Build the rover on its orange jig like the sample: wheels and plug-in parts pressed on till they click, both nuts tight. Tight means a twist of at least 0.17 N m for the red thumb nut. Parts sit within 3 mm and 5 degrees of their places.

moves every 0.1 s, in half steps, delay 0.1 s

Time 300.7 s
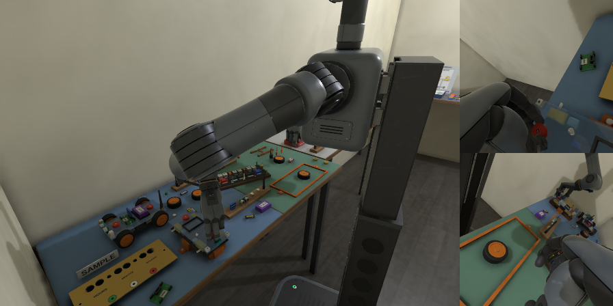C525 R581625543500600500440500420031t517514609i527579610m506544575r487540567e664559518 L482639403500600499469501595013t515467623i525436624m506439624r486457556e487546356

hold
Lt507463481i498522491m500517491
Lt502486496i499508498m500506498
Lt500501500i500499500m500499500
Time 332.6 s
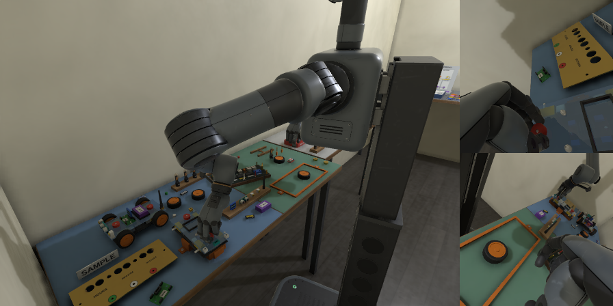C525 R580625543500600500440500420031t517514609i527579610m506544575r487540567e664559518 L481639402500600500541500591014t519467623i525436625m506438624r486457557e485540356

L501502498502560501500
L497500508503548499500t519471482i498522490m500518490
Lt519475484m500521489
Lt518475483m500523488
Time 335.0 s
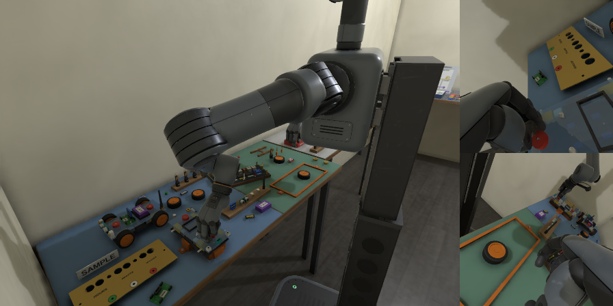C525 R580625542500600500440500420031t517514609i527579610m506544575r487540567e664559518 L481639401500600499547501588000t515441614i524446623m506440627r486458557e485539356

L502496504t501534509i501486502m500491498r500503507
L502494504t502533508i501487502r500501507
R500500500 L504490505t500531508
L504492505500480500500t500526505
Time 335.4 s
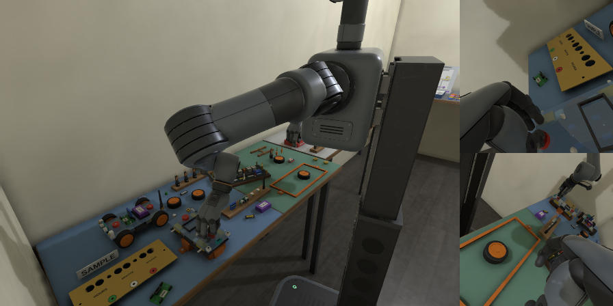C525 R581625543500600500440500420031t517514609i527579610m506544575r487540567e664559518 L481637402499600500547500588015t517464620i525432625m506431625r487460566e485538355

L506492509501442498500t500513503
L506492509501414498500t500500501m500501500
L503496502501404498500t500494500
R500500500 L501500498501404498500t500494499i500500499
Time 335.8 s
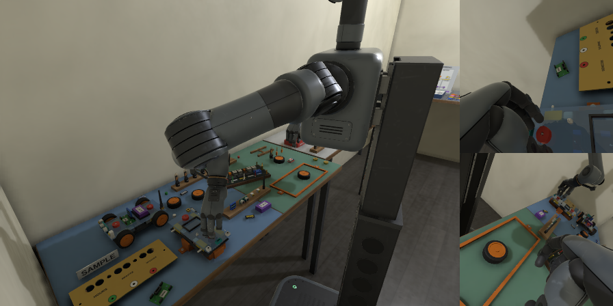C525 R581625543500600500440500420031t517514609i527579610m506544575r487540567e664559518 L482635404500600500503500600033t517480624i526431625m506431625r487459567e485540357

L499500497501404498500
L498500499501404498500
L498500499501404498500
L499500497501406498500
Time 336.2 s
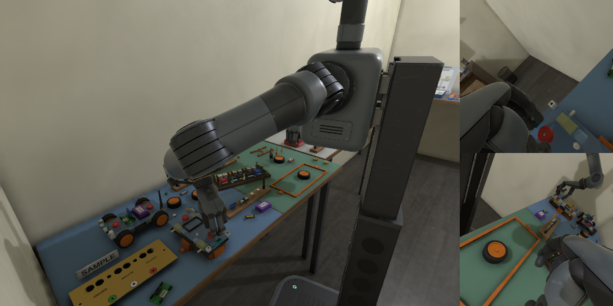C525 R580625543500600500440500420031t517514609i527579610m506544575r487540567e664559518 L482635403500600500436500577028t517476624i526431624m506431625r487459567e487544355

L499500497501406498500
L501502498501406498500
R503500499 L501508498500406500500
L499508497500426500500
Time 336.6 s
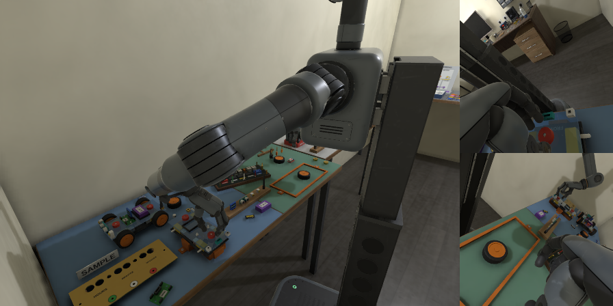C525 R580625543500600500440500420031t517514609i527579610m506544575r487540567e664559518 L482635403500600500401500517028t517476624i526431624m506431625r487459567e492544348

L501504498502464501500
L500502500502492501500
hold
hold
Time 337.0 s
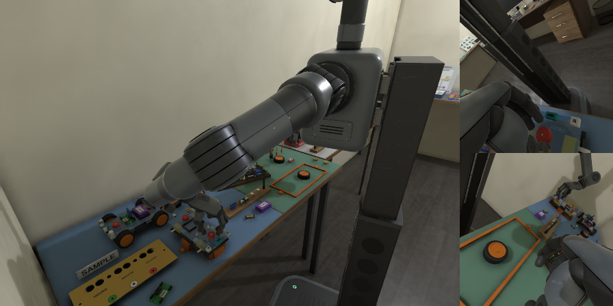C525 R581625543500600500440500420031t517514609i527579610m506544575r487540567e664559518 L482636403500600500400500492028t517476624i526431624m506431625r487459567e495543343

hold
L501506498500500500500
L499512497
L501514498498500499500
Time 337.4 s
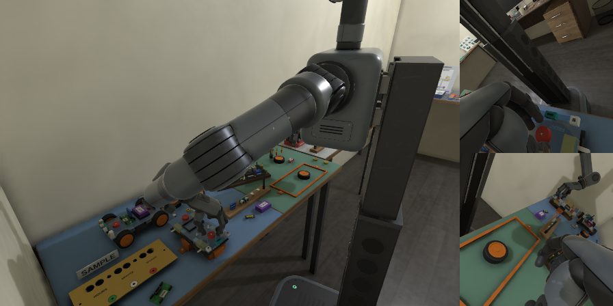C525 R581625543500600500440500420031t517514609i527579610m506544575r487540567e664559518 L482637403500600500400500492028t517476624i526431624m506431625r487459567e495543343

L500510500
L500506500
hold
hold
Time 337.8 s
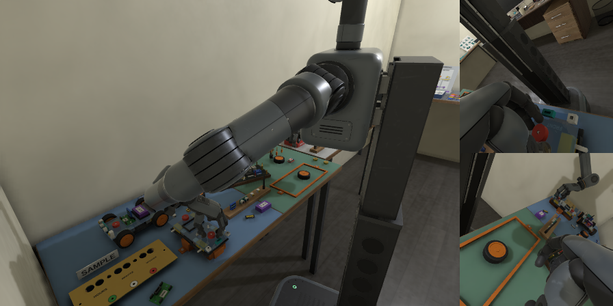C525 R581625543500600500440500420031t517514609i527579610m506544575r487540567e664559518 L482639403500600500400500492028t517476624i525432624m506431625r487459567e495545344

R498500499 L502500497i500499501
Lt500498500i500501501m500503500
L499500497t500496500i500504500m500505500
Lt500495500i499505500m500505500
Lt500496500i499506500m500505500
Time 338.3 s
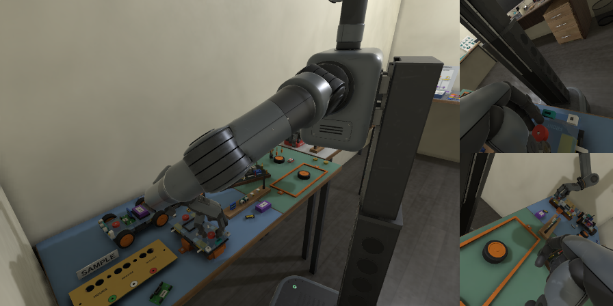C525 R580625543500600500440500420031t517514609i527579610m506544575r487540567e664559518 L482639402500600500400500492024t517474624i525434625m506434625r487459567e495545344

Lt500501500i500505500m500505500
Lt501491498i500505498m500505498r500500499
R502500501 L499500502t503470488i499514494m500513493r500500497
Lt507453475i498522490m500520488
Lt508450470i498525488m500523486r500500497
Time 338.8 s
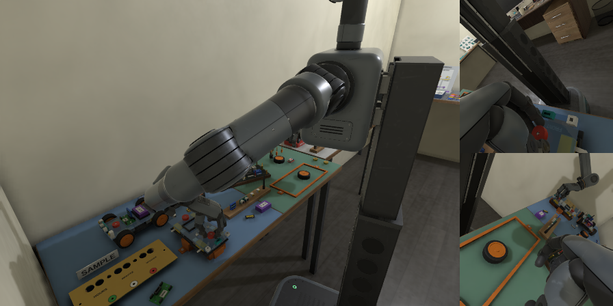C525 R581625543500600500440500420031t517514609i527579610m506544575r487540567e664559518 L482639402500600500400500492016t517471623i525438624m506439624r487459566e495545344

L500500500i498526488m500524486r500500497
L502500501500506500500t509452471r500500497
L501502503502538501500r500500497
L501502503502568501500r500500497
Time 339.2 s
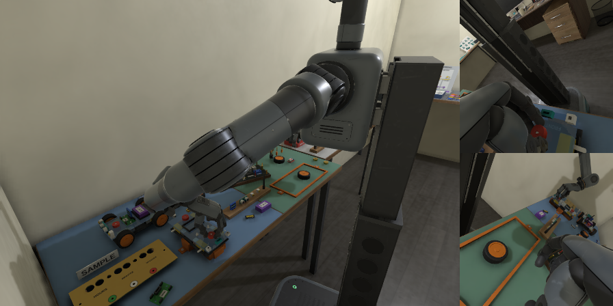C525 R581625543500600500440500420031t517514609i527579610m506544575r487540567e664559518 L482639402500600500400500493014t516469623i525438624m506439624r487459562e495545344

R500500500 L499502502500554500500
Li498527487m500522487r500499497
hold
Lt502452471i498528487m500520488
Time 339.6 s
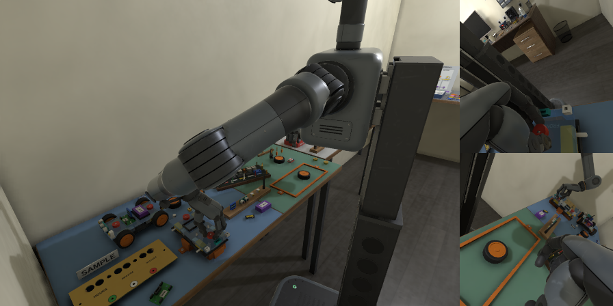C525 R581625543500600500440500420031t517514609i527579610m506544575r487540567e664559518 L482639403501600500403501526013t522469623i525437624m506441623r487459558e492547349

L503502499499506502500r500499499
L502502501499524502500e490496513
L502502501500542500500
L502502501500534500500
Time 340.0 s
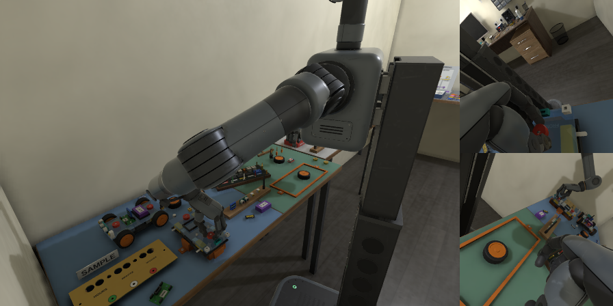C525 R581625543500600500440500420031t517514609i527579610m506544575r487540567e664559518 L482639402500600500405500532013t522469623i525437624m506442623r486458557e491546350

hold
Lt498452471m500518490
hold
L502504501503498499500
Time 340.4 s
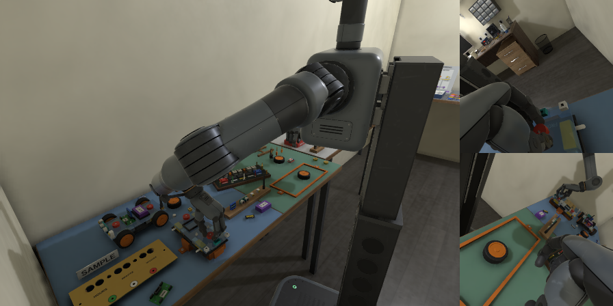C525 R581625543500600500440500420031t517514609i527579610m506544575r487540567e664559518 L482639402500600499411500545013t524469623i525437625m506443623r486458556e490546352

L502504501503478499500
L503504499500460500500
L504504500500468500500t498452471m500519489
hold
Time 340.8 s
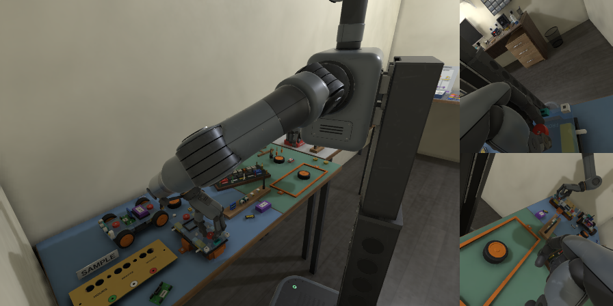C525 R581625543500600500440500420031t517514609i527579610m506544575r487540567e664559518 L482639402500600499405500530013t521469623i525437625m506441624r486458556e491546350

L503504502
L503504502t501453471m500522487
Lt500463482i498522491m500517491
Lt499486496i499508498m500506498
Lt500501500i500499500m500499500
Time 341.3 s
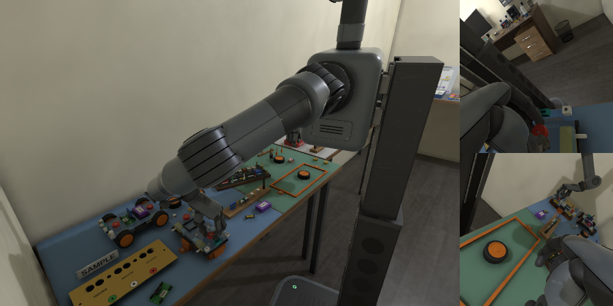C525 R581625543500600500440500420031t517514609i527579610m506544575r487540567e664559518 L482639402500600500403501524014t519469623i525437625m506440624r486458556e492546349

hold
Lt499501499i500498500m500498500
Lt499501499i500497500m500497500
Lt498504500i501494500m500493500r500501502
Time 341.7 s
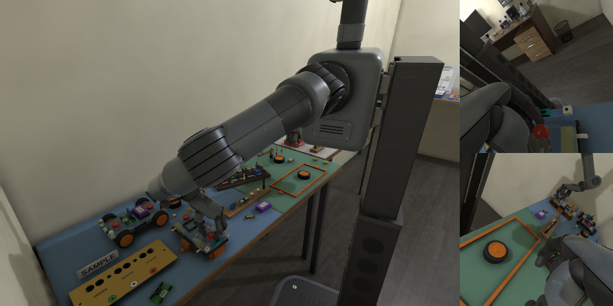C525 R581625543500600500440500420031t517514609i527579610m506544575r487540567e664559518 L482639402500600500403501525019t520473623i525436624m506438624r486458556e492546349

Lt497505500i501491500m500493500r500501505
Li501491500r500501505
R498500499 Lt497503501i501491501r500501506
Lt498501501i500496501r500501506
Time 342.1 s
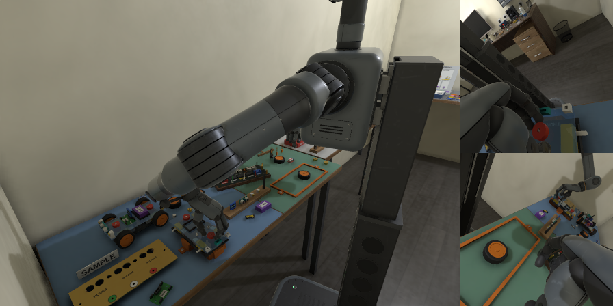C525 R581625543500600500440500420031t517514609i527579610m506544575r487540567e664559518 L482639403500600500403500525028t517476623i525432623m506431624r487459561e491546349

Lt500494499i500500501m500503499r500501504
Lt501484497i500505500m500507498r500500499
L502504497t502478494i499508498m500510497r500500497
Lt501487497i500505499m500506499r500500497
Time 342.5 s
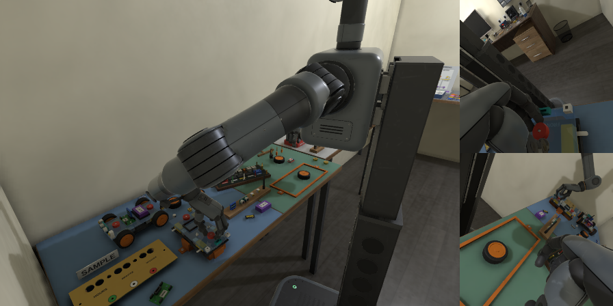C525 R581625543500600500440500420031t517514609i527579610m506544575r487540567e664559518 L482639403500600500403500525019t517470622i525433624m506436623r487460565e491546349

L502500497t501495499i500503500m500501501r500500497
L502490497t502493498i500504499r500500497
L502478497t502496499i500502499m500499500r500500497
L502470497t501501500i500499500m500497500r500500497
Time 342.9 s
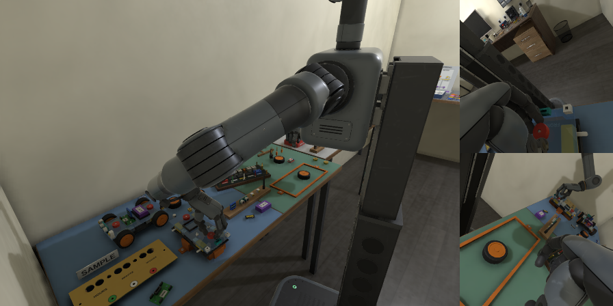C525 R580625543500600500440500420031t517514609i527579610m506544575r487540567e664559518 L482638403500600500403500525018t516470623i525434624m506438624r487460561e491546349

L504468500t501501501m500497501r500499499
R502500501 L512474519501498498500t500501501i500500501r500499501
R502500501 L523480543502496497500t500503501m500498501r500501506
L537482565503496495500r500501506
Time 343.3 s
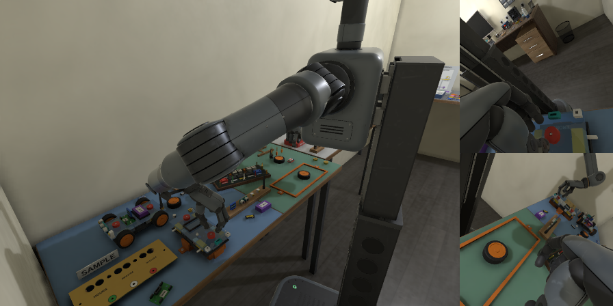C525 R581625543500600500440500420031t517514609i527579610m506544575r487540567e664559518 L484632405501600500403501524020t517471623i525433625m506435624r487459560e492543348

L546482581504496493500r500500506
L553484589504496493500
L554484590504494493500
L554486590504494493500
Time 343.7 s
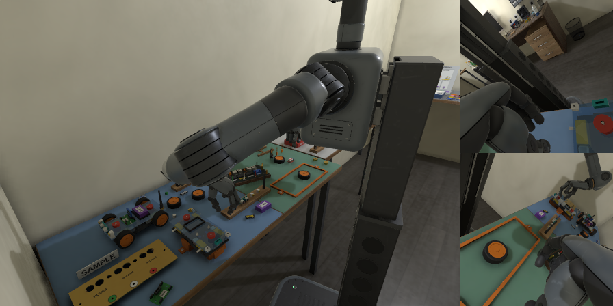C525 R581625543500600500440500420031t517514609i527579610m506544575r487540567e664559518 L494629423505600503402505521023t517473624i525433625m506434625r487460567e489548354

L554488590505494492500
L554488590505494492500
L554488590505494492500
L554490590506496494500
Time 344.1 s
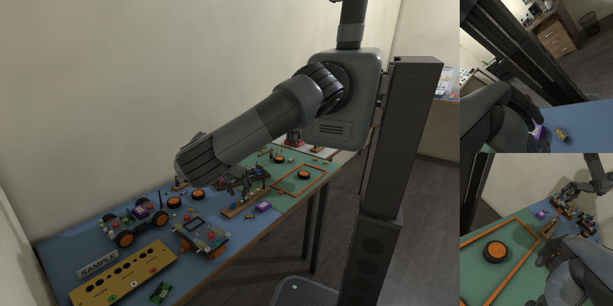C525 R581625543500600500440500420031t517514609i527579610m506544575r487540567e664559518 L506626442511599506402510517023t517473624i525433625m506434625r487459567e486556365

L554490590506496494500
L554492590507494493500
L554492590507494493500
L554494590504494493500
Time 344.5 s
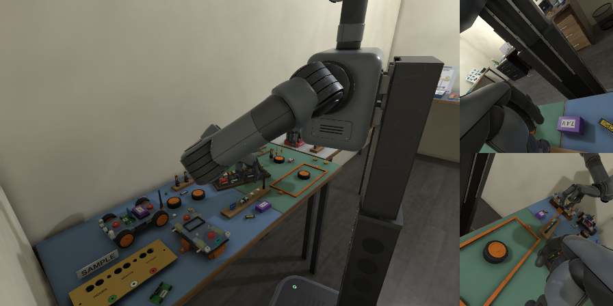C525 R581625543500600500440500420031t517514609i527579610m506544575r487540567e664559518 L518624462515598511402514514023t517473624i525433625m506434625r487459567e485563379

L554494590504494493500
L554498588506494494500
L550502583506496494500
L537510561505496496500
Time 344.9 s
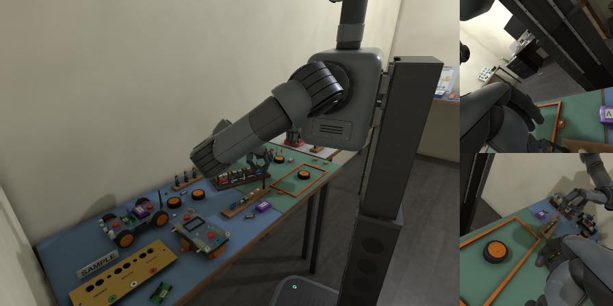C525 R581625543500600500440500420031t517514609i527579610m506544575r487540567e664559518 L530623482520597514402518510023t517473624i525433625m506434625r487459567e488568395

L523516538505496496500
L511512516
L502504504
R498500499
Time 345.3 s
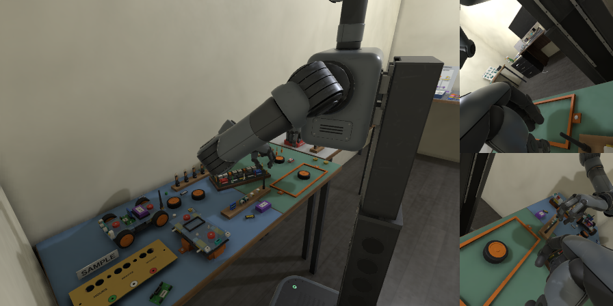C525 R581625543500600500440500420031t517514609i527579610m506544575r487540567e664559518 L535626489522596516403520509023t517473624i525433625m506434625r487459567e491571404

R500500500
hold
hold
L498500499
hold
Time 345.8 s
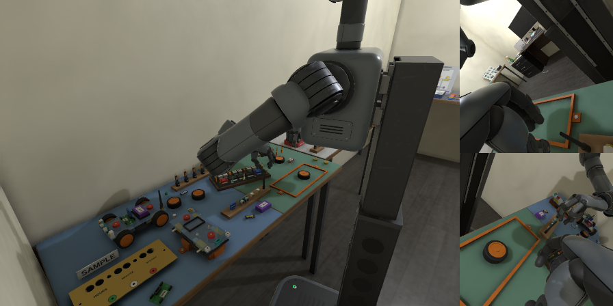C525 R581625543500600500440500420031t517514609i527579610m506544575r487540567e664559518 L535626489522596517403520509023t517473624i525433625m506434625r487459567e491571403

hold
hold
L496512488500502500500
L495524478
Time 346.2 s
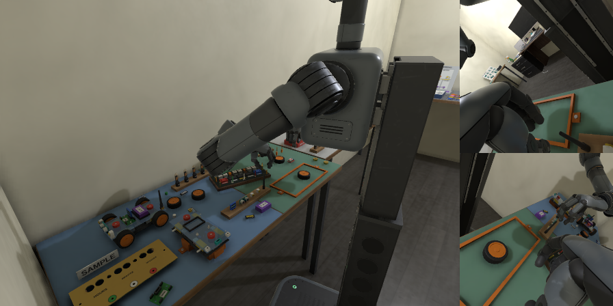C525 R581625543500600500440500420031t517514609i527579610m506544575r487540567e664559518 L534626489522596517403520509023t517473624i525433625m506434625r487459567e491571403

L496534481
L496540491
L499542497
L500542500
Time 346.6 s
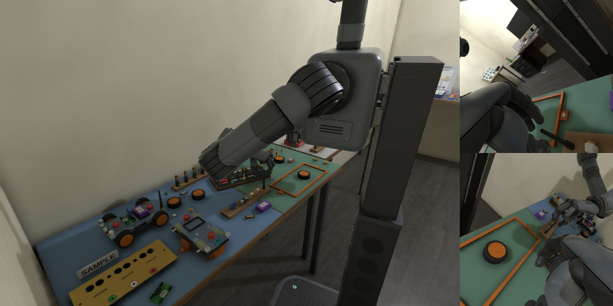C525 R581625543500600500440500420031t517514609i527579610m506544575r487540567e664559518 L533634486522596517403521510023t517473624i525433625m506434625r487459567e492573401

L500542500
L500542500
L500540500
L500534500
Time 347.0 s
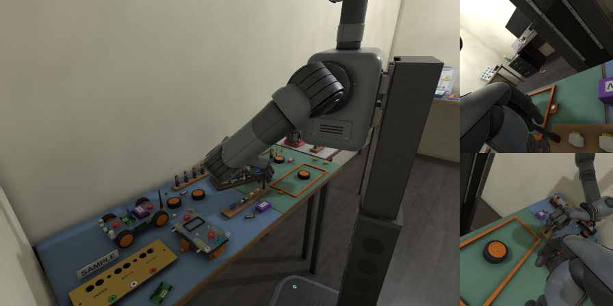C525 R581625543500600500440500420031t517514609i527579610m506544575r487540567e664559518 L533643486522596516403521510023t517473624i525433625m506434625r487459567e495576402

L500520500
hold
hold
hold
Lt500494500i499506500m500505500
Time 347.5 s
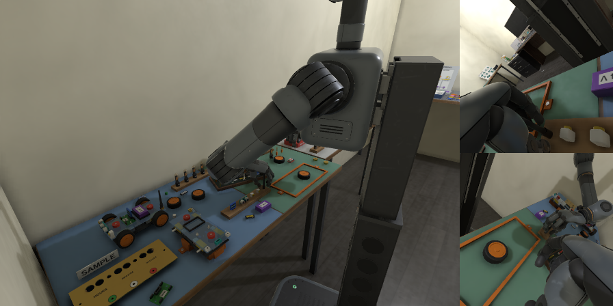C525 R581625543500600500440500420031t517514609i527579610m506544575r487540567e664559518 L533646486522596516403521510023t517473624i525433625m506434625r487459567e497577403

hold
Li499506500m500505500
Lt500495500i499506500m500505500
Lt500496500i499506500m500505500
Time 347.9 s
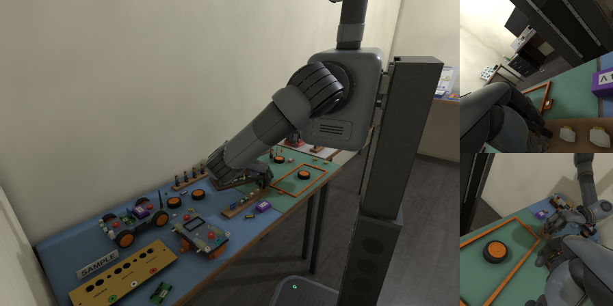C525 R581625543500600500440500420031t517514609i527579610m506544575r487540567e664559518 L533646486522596517403520510011t517467624i525440625m506439625r487459567e497577403

Lt500495500i499507500m500505500
Lt499500500i500501499m500505500
Lm500505500
Lt501494498i499506498m500501499r500500499
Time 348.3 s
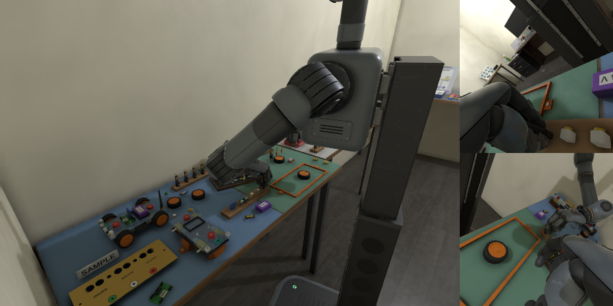C525 R581625543500600500440500420031t517514609i527579610m506544575r487540567e664559518 L533646486522596517403520510005t517465624i524443625m506446625r487459567e497577403

Lt502488497i499509498m500502498r500500497
hold
Li499509497r500500497
Lr500500497
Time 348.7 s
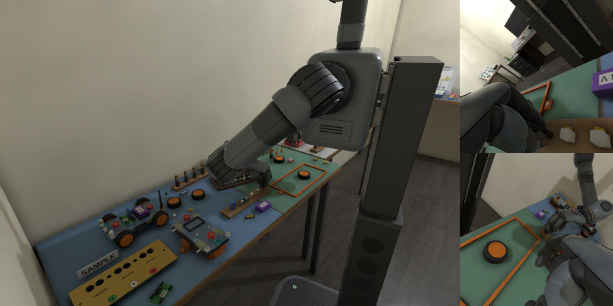C525 R581625543500600500440500420031t517514609i527579610m506544575r487540567e664559518 L533646486522596517403520510000t516462624i524443626m506448623r487459564e497577403

Lr500500497
Lt502492497r500500497
hold
Lr500500497
L498488499
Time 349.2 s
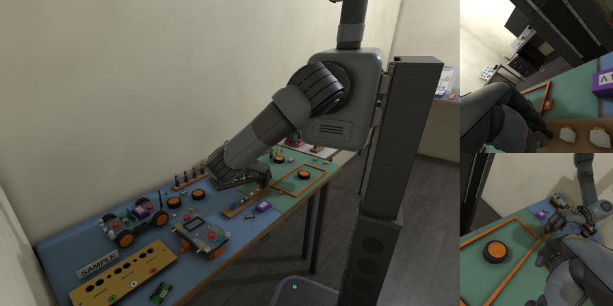C525 R581625543500600500440500420031t517514609i527579610m506544575r487540567e664559518 L533646486522596517403520510000t516462623i524443626m506448623r487459560e497577403

L497466498
L483448489500498500500r500499498
L459440475500496500500
L438446459500492500500t502491497i499510497r500499499
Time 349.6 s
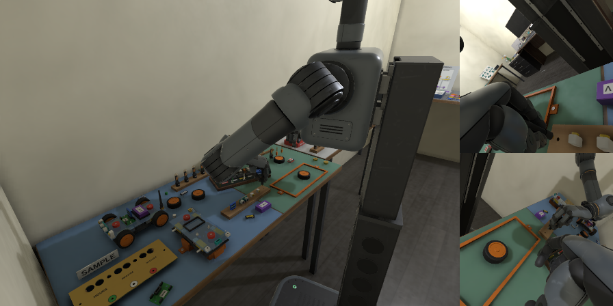C525 R581625543500600500440500420031t517514609i527579610m506544575r487540567e664559518 L531638484521596517402520509000t516462623i524443626m506448623r487459557e494575401

L425456451500490500500t503490497m500501499r500499499
L418468446500488500500t503489496i499511496m500502499
L416476445500488500500t503488496r500499500
L414482444498488499500
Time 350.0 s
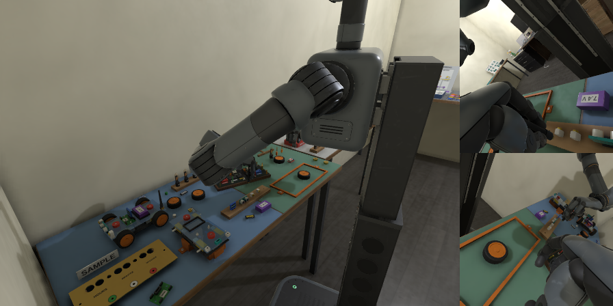C525 R581625543500600500440500420031t517514609i527579610m506544575r487540567e664559518 L514629474520596519402520501000t516462623i524444626m506450622r486458556e488569388

L414484444500490500500
L414488444500490500500
L414492444499488502500
L413494443499488502500
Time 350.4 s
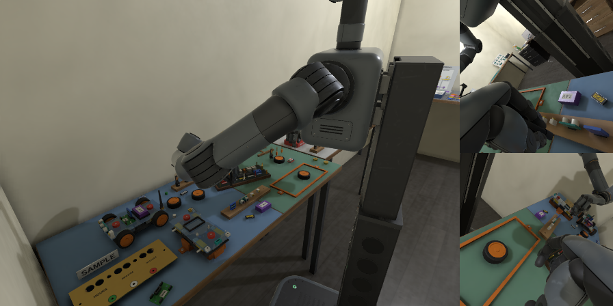C525 R581625543500600500440500420031t517514609i527579610m506544575r487540567e664559518 L496626462518596520402520493000t516462623i524444626m506450622r486457556e486563376

L413496443500488500500
L413498443498488499500
L414500444497488501500
L415504447499488502500
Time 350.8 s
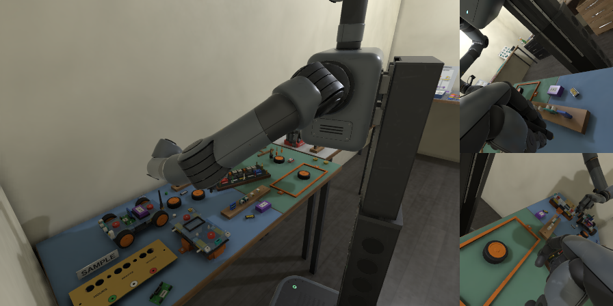C525 R581625543500600500440500420031t517514609i527579610m506544575r487540567e664559518 L477625450516596522403520484000t516462623i524444626m506450622r486457556e486559370

L417508448500488500500
L431514455500490500500
L454520469
L476518485499498502500
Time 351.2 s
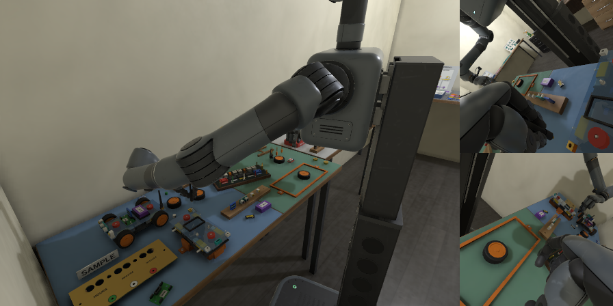C525 R581625543500600500440500420031t517514609i527579610m506544575r487540567e664559518 L461628439515596523405520476000t516462623i524444626m506450622r486457556e486558369

L490508496
L498502499
hold
hold
hold
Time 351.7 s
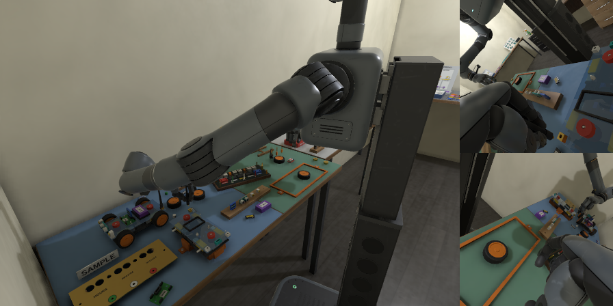C525 R581625543500600500440500420031t517514609i527579610m506544575r487540567e664559518 L459629438514596523405519476000t516462623i524444626m506450622r486457556e485558370

L501504498498500499500
L502508497496500495500t504488497i499511496
L502508497495500492500
L502510497495500492500
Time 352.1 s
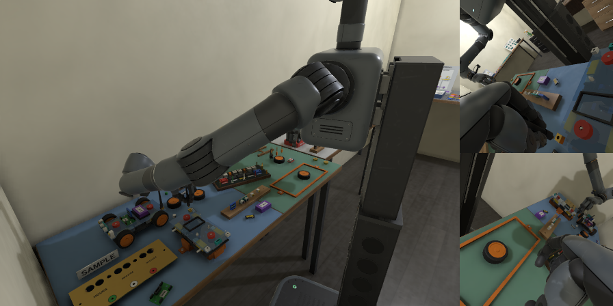C525 R581625543500600500440500420031t517514609i527579610m506544575r487540567e664559518 L459630437516596521405521475000t516462623i524444626m506450622r486457556e485559371

L502510497
L501506498
L502506501
L503506502
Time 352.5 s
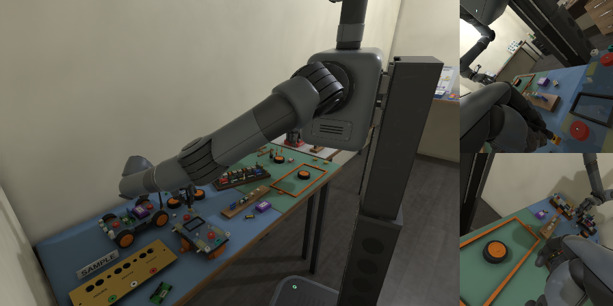C525 R581625543500600500440500420031t517514609i527579610m506544575r487540567e664559518 L459632437519596520406523475000t517462624i524444626m506450622r486457556e485560373

L502506504
L502504504
L502504501
L499506497
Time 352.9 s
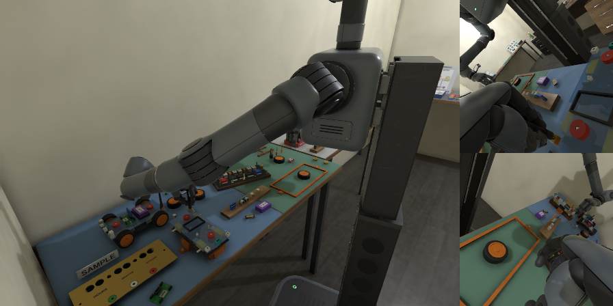C525 R581625543500600500440500420031t517514609i527579610m506544575r487540567e664559518 L460633438519596519406523475000t517462624i524444626m506450622r486457556e485560374

L499508497t504490496
L500508500t504491497m500499500
Lt504495498i499508497m500497501
Lr500500501
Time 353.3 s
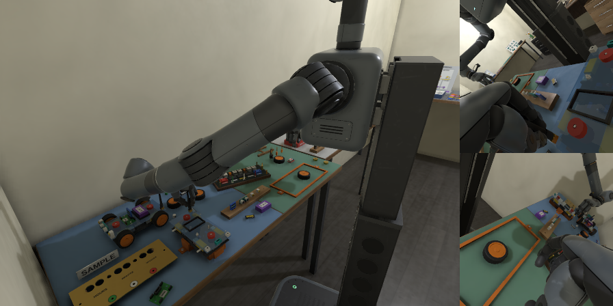C525 R581625543500600500440500420031t517514609i527579610m506544575r487540567e664559518 L460634437519596520406523475000t517462623i524444626m506449622r486457556e485561375

Lt503493498i499509497m500499501
Lt503491498m500501500
Lt502493498i499507498
Lt501498499i500503499m500500499
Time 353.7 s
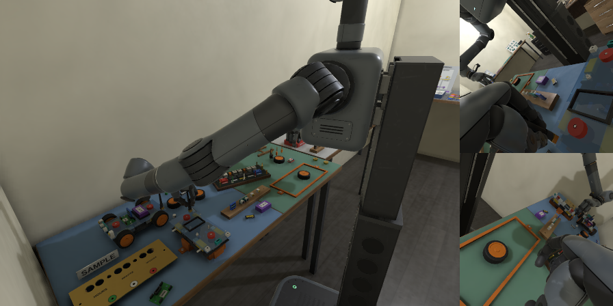C525 R581625543500600500440500420031t517514609i527579610m506544575r487540567e664559518 L460634437519596520406523475000t517463624i524444626m506448623r486457557e485561375

Lt500501500i500500499m500499500
Lt500502500i500499499m500497500
Lt500502500i500498500m500497501
Lt501503500i500498500m500496500
